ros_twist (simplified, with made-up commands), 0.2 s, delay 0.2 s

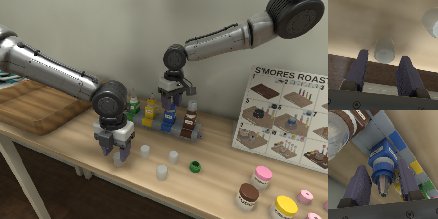R 202 -55 112, 0 0 -100, -87 49 0, 43. L -37 33 52, 0 0 -100, 0 -100 0, 45. Base. Camera -349 -199 422, 82 25 -51, 33 -94 6

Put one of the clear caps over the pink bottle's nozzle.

right_twist: {linear: {x: 0.000, y: 0.000, z: 0.000}, angular: {x: 0.00, y: 0.00, z: 0.00}}
right_gripper: {position: 0.043}
left_twist: {linear: {x: 0.022, y: -0.004, z: -0.019}, angular: {x: 0.00, y: 0.00, z: 0.00}}
left_gripper: {position: 0.045}
cmd_vel: {linear: {x: 0.000, y: 0.000}, angular: {z: 0.00}}
